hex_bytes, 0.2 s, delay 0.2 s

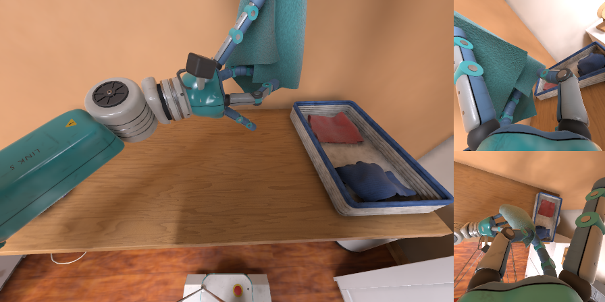R 55 -105 278, 22 89 41, 87 1 -49, 0, tips 0 -5 121, 98 0 106, 0 9 122, -97 0 107. L 59 117 264, 94 -8 33, 33 -1 -94, 36, tips 0 25 123, 98 0 107, 0 -25 123, -99 0 106. Base. Head 0 48. Camera 353, 0 74 67, 100 0 0

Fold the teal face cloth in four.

800800800800800800FFF800800800800800800800800800800800800800800800800800800EBC8007077E78008008008008A17EF800800800800800800800800
